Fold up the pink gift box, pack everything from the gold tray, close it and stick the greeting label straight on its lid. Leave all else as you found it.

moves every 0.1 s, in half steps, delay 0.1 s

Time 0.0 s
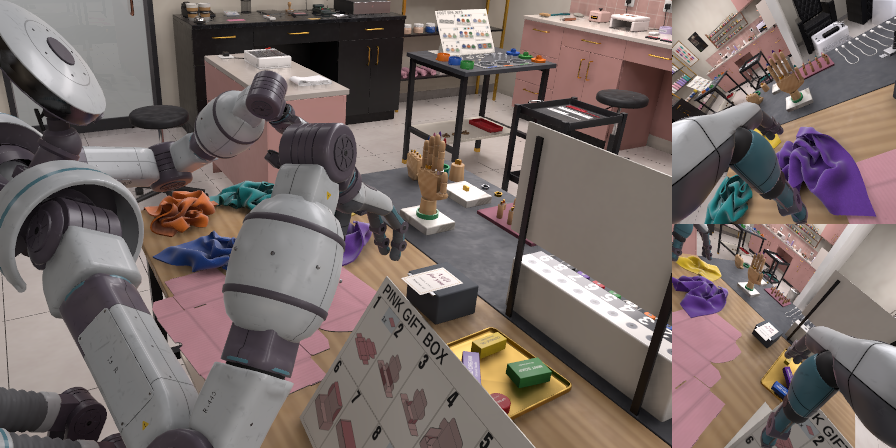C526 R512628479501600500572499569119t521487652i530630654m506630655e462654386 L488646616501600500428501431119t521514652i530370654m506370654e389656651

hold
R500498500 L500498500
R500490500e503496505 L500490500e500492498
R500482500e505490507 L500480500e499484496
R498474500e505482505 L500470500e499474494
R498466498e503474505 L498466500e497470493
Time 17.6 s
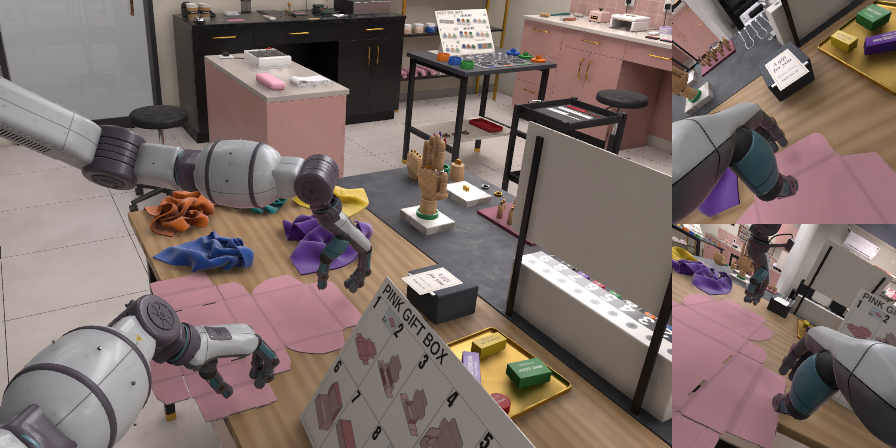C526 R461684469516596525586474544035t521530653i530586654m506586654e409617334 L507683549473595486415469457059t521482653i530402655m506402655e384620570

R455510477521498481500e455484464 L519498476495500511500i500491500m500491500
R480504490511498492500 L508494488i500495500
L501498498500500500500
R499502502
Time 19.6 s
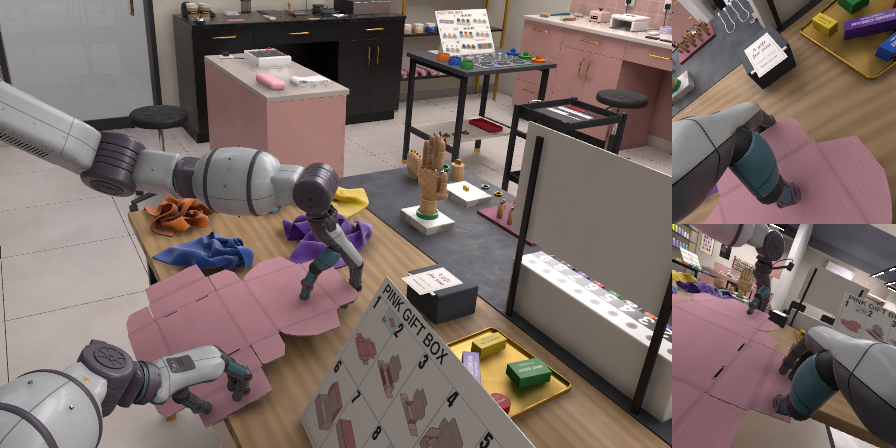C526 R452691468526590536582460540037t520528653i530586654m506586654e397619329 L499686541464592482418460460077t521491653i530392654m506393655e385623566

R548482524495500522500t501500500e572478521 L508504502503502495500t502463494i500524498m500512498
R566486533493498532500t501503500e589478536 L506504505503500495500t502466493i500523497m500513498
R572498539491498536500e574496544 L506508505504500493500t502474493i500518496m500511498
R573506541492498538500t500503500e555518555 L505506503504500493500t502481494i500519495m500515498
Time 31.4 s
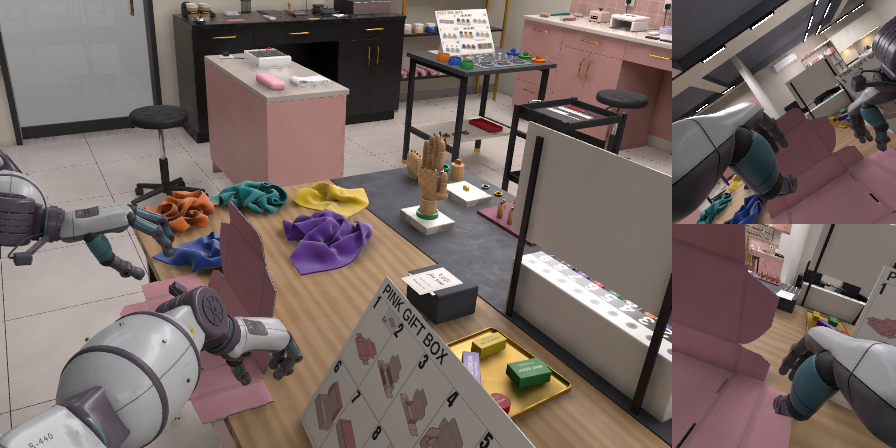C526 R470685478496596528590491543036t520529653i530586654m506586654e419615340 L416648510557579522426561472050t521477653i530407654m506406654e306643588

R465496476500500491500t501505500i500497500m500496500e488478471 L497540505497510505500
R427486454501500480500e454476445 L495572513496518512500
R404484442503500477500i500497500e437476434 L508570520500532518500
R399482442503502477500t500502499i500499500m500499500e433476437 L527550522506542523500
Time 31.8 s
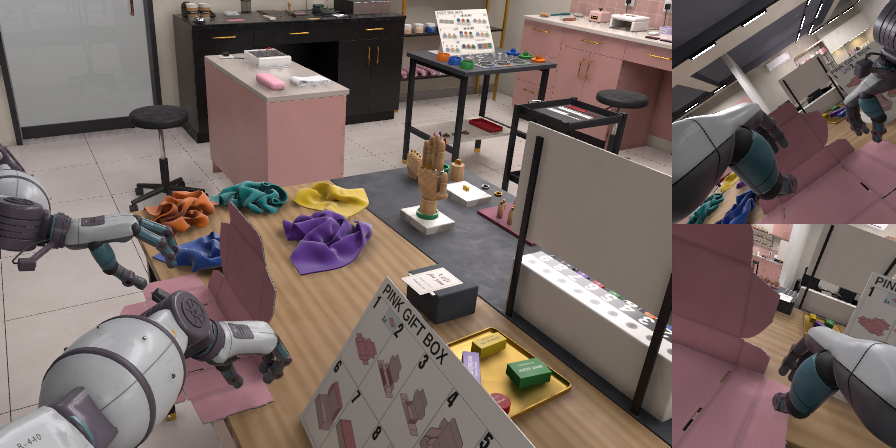C526 R464684473502596529589485543029t521533653i530584654m506583654e417610334 L417656511554582517421557477050t521477653i530407654m506406654e303638593

R397490450503502477500t501510497i500495499m500497499e434482449 L540542527509548527500
R399492460503500477500t500501500i500499500m500499500 L545536527509548527500
R392502479503500477500t500504500i500498500m500499500 L542540528508548529500
R386506496503502477500t501509498i500494499m500497499 L539540524507550526500
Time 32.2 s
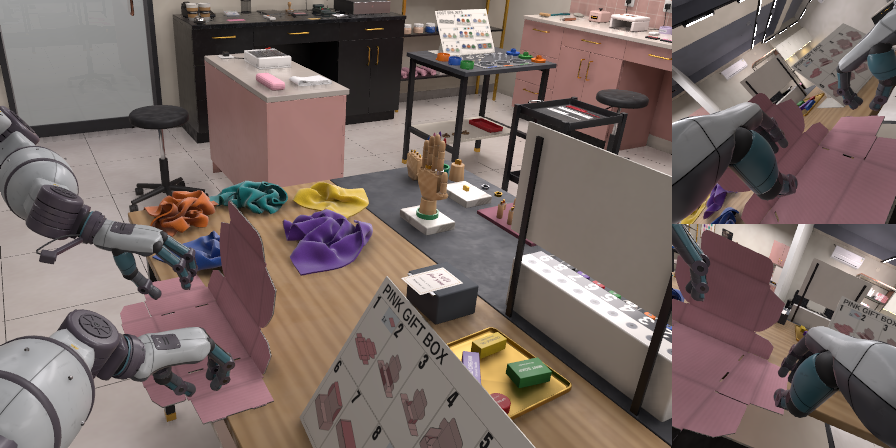C526 R443680462519593531585468542020t522540652i530580654m506580654e403606323 L424666515543590508410542509050t521477653i530407654m506406654e308621608

R386510517503502477500t500497501i500502501m500501501e415568509 L538538522507550526500e570414549
R393518531501502476500i500502501e411582525 L537542521509548527500e580422536
R402526547501500476500t499491502e407590538 L536546518508548529500e580438520
R410530558503500477500m500501500e405592551 L534548513508548529500e583450508
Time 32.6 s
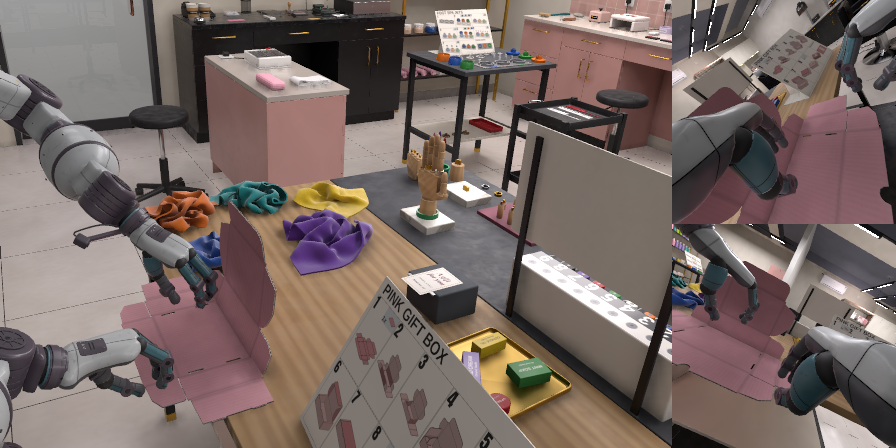C526 R420681465536587533579453540021t522539653i530581654m506581654e385619324 L431676519526596503413522544050t521477653i530407654m506406654e322605617

R423536569503502477500e412592563 L532550507509548527500e593456498
R438542578503500477500e424588576 L529550505507546526500e601454491
R460546588503500477500e442582585 L521530504504530518500
R475548586504500479500e459572587
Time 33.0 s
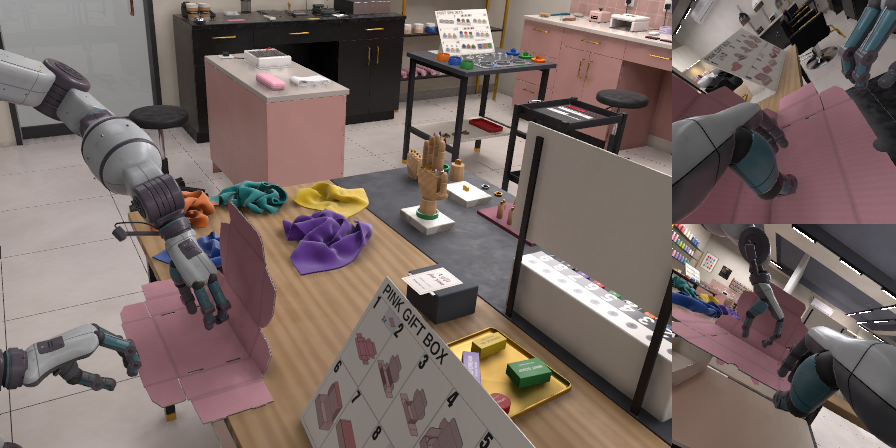C526 R404688480552578534569438538026t521535653i530581655m506581654e366639337 L436687521508600504431503573050t521477653i530407654m506406654e341595617

R485530557502500487500
R492512521
hold
hold
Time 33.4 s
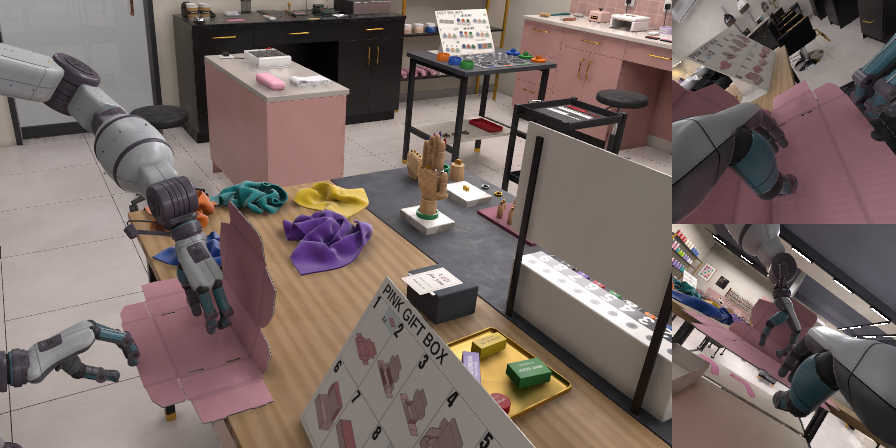C526 R401694492560572534562430537026t521535653i530581655m506581654e359649350 L437688522505600505435500576050t521477653i530407654m506406654e345593617

hold
hold
R523510521 L513514505
R545518539 L526528506
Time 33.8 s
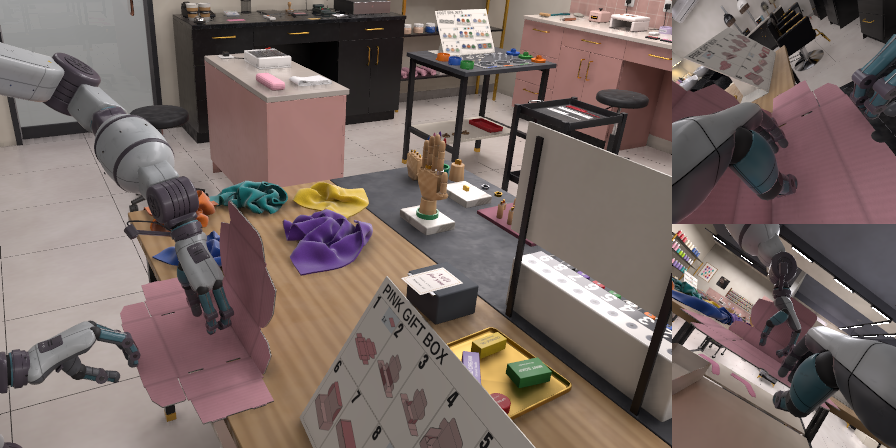C526 R401695492560572535562431537026t521535653i530581655m506581654e360649350 L438688522505600505435500576050t521477653i530407654m506406654e345593617

R553512538 L521530504
R544496524 L507524504
R523474512496506507500e507508513 L499514502
R506454505493510514500
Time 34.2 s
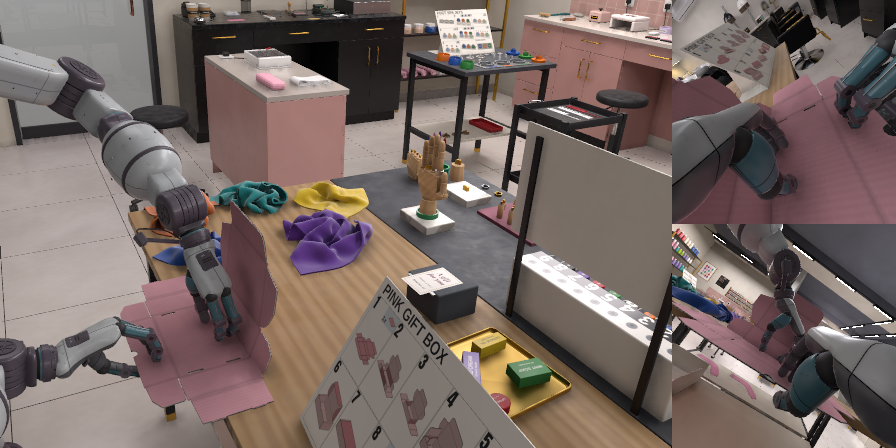C526 R411696499560572535562431537026t521535653i530581655m506582654e363653356 L441693522505600504435500576050t521477653i530408654m506406654e348595615

R512442508491508518500
R527440514490504520500 L499510502
R537448519489500521500t500504499e529512526 Li500499501
R545458523490500520500t501507499e541514534
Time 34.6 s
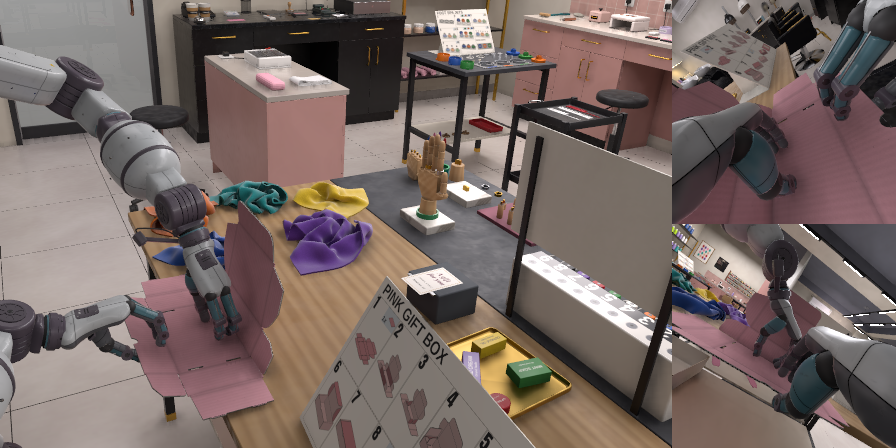C526 R413686500552581527572441537032t521529654i530581655m506582654e363655359 L441692522506600504435500576049t521477653i530407654m506406654e348595615

R549470527492500516500t501509499e544514538
R551478528495500511500t501511499e541512539 Lt502501501
R552490526t501512498e537510534
R552500526t502512498e533508528 Li501498501
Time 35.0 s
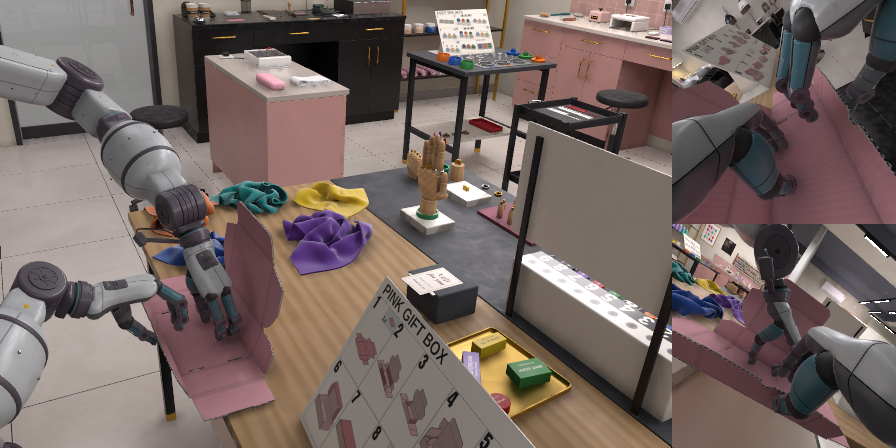C526 R422680505542588522578453541032t520529654i530581655m506582654e371657366 L441692522506600504435501576050t520477653i529408655m506406654e348595615

R546508523t502512498
R537512519t502512498 Lt502501500i501497500
R529516513t502511498 Li501497500
R524520510
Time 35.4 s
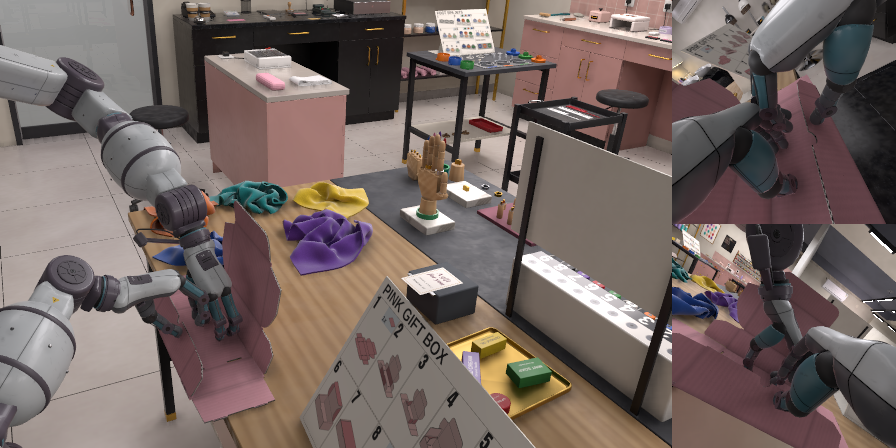C526 R430680509542588522578453541025t521535653i530581655m506580654e377659371 L442693523505600504434501575050t522477654i530407655m506406654e348595615

R521518508499500502500t501506498
R515514505497500505500m500504501
R508508502492496512500t501503499 Lt501502500
R499502497488492519500t501502499m500504501
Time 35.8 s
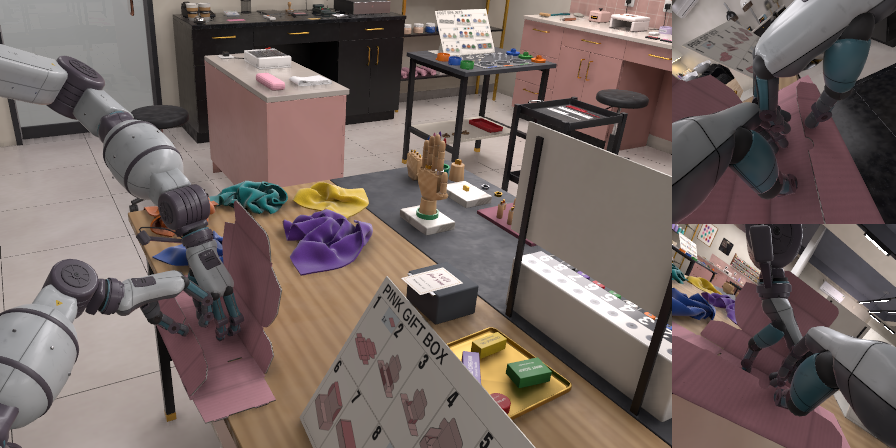C526 R432681510543587523578451540021t522539652i530581655m506579654e376659372 L442693523503600502433500575050t522477653i530407654m506406654e348594615

R493498496487488522500m500504501e543488499
R489496495486488524500t499499501i500498500m501499500e545488500 Lt500502500
R485500490487494522500t499495502i500494500m501495500e531494505 Li499499500
R482508487486498522500t499500500i500496499m501497499 L495506497
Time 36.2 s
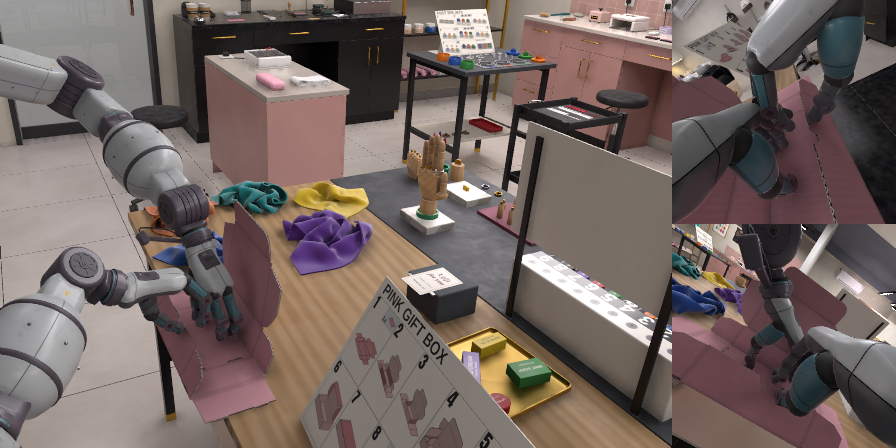C526 R429680508531593519580464548020t523541652i530581655m505582655e382657371 L442693523504600502434501575050t522477653i530406655m506406654e348594615

R481512484485500521500 L496490498i500498501
R482510482486502520500t500506499i500497499m500498499 L494470504501498498500
R485512486487502521500 L474444525492482503500t500497500i501502500
R488514487487500521500t500504500 L449434548481464506500t500499500i500502499
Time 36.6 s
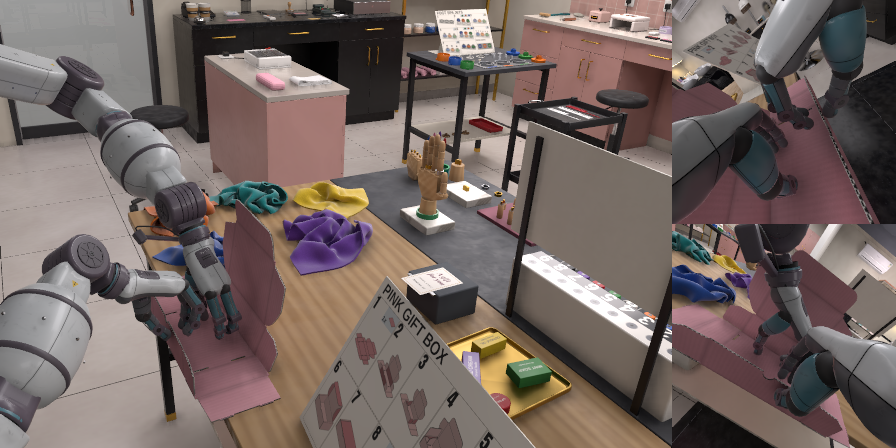C526 R425682505516598510584481550016t522540652i530576654m506578654e384657372 L441690523505600503434501575052t522478653i530405655m506406654e346594616

R489514490487500521500t500504499i500498499m500499500 L434440563474456507500e374474542
R490514493488500519500t500504499i500497499m500498500 L430452572474454507500e366470535
R496510496492500512500t500504499i500497499 L430466581474452507500e363470527
Rt499495502i500504502m500501501 L433478585474452507500e365466519
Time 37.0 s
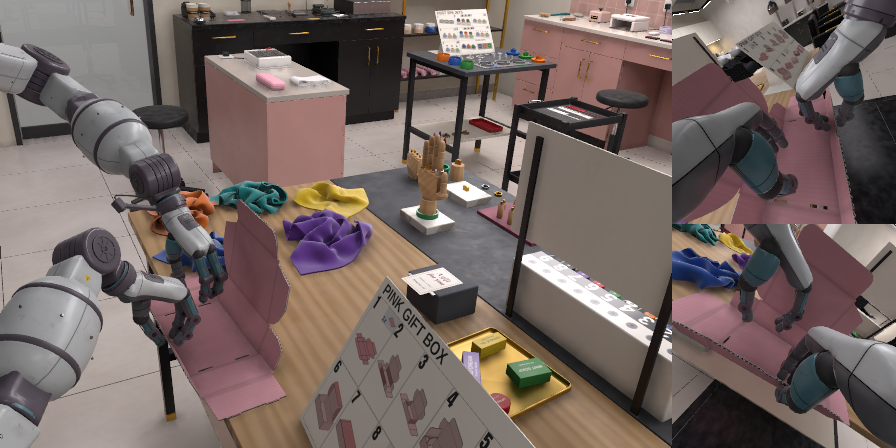C526 R422685502502600501586497551008t522545651i530573653m506575654e386658375 L428677535502599488414507551050t522477653i530407654m506406654e321589624

Rt499497502i500501502m500498501 L431488588473454509500
Rt499499502i500505502m500497501 L437490585476456508500
Rt500503500i500502500m500495500 L460498554484472505500
Rt500505500m500495500 L487502518
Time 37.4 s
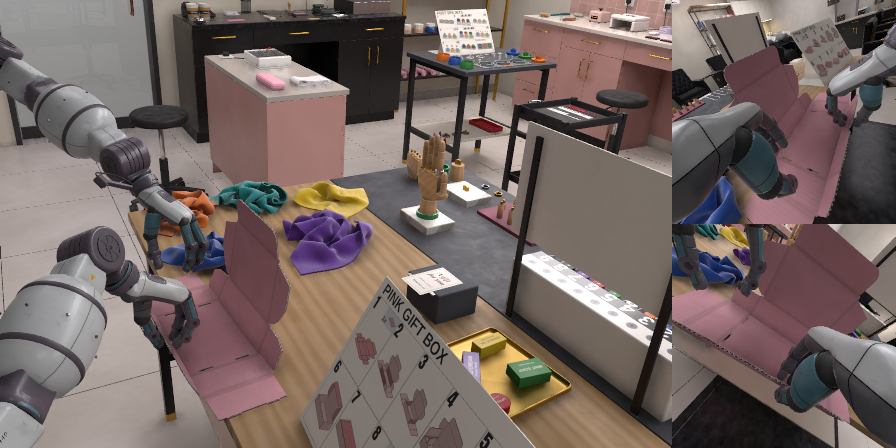C526 R422685502500600500586500551011t521543653i530575655m506574655e387658376 L414673553504595471402509517050t522477653i530407654m506406654e294581627

Rt500505500m500494500 L502502501
Rt500502499i500498499m500499499
Rt502516494i500489497m500495497
Rt504530487i500480493m500491495
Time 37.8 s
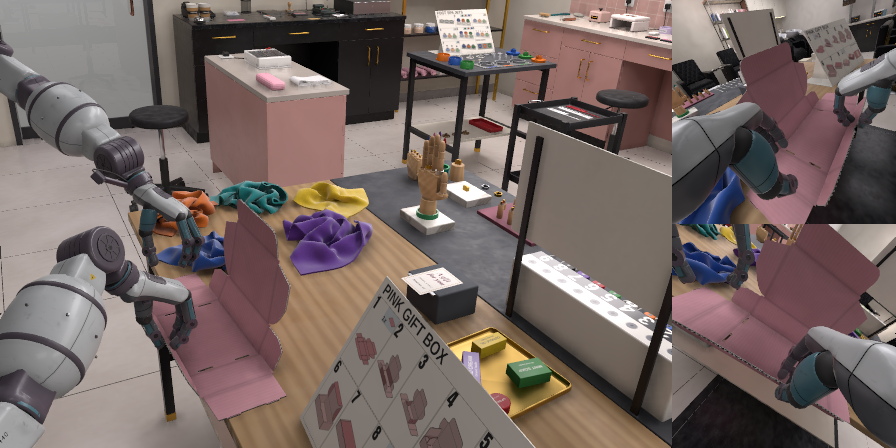C526 R422685502500600500586500551007t521546654i530576654m506569655e387658376 L412673555504595468401509513050t522477653i530407654m506406654e291580627

R498502499t504534484i499478491m501488494
R498504499t504530485m501487493 L498502499
Rm501486493
R499504497 L500502500
